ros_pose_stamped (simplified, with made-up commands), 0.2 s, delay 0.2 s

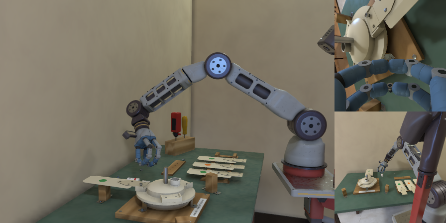R 905 175 904, -31 63 -71, 56 -48 -67, 0, tips 18 -8 130, 18 5 130, -18 10 131, -18 -11 130. Base. Camera 702 1385 1264, 11 -99 -13, -99 -11 0
pose: {position: {x: 0.9054, y: 0.1748, z: 0.9039}, orientation: {x: -0.860, y: -0.341, z: 0.030, w: 0.377}}
gripper: {position: 0.0000}
thumb: {thumb_x: 0.0184, thumb_y: -0.0082, thumb_z: 0.1300}
index: {index_x: 0.0184, index_y: 0.0048, index_z: 0.1299}
middle: {middle_x: -0.0184, middle_y: 0.0101, middle_z: 0.1305}
ring: {ring_x: -0.0184, ring_y: -0.0113, ring_z: 0.1304}
base: {forward: 0.0000, left: 0.0000, turn_left: 0.000}

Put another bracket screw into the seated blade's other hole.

pose: {position: {x: 0.9013, y: 0.2519, z: 0.9265}, orientation: {x: -0.624, y: -0.600, z: -0.144, w: 0.479}}
thumb: {thumb_x: 0.0184, thumb_y: -0.0066, thumb_z: 0.1294}
index: {index_x: 0.0184, index_y: 0.0025, index_z: 0.1284}
middle: {middle_x: -0.0184, middle_y: 0.0070, middle_z: 0.1291}
ring: {ring_x: -0.0184, ring_y: -0.0083, ring_z: 0.1291}
base: {forward: 0.0001, left: 0.0000, turn_left: 0.000}
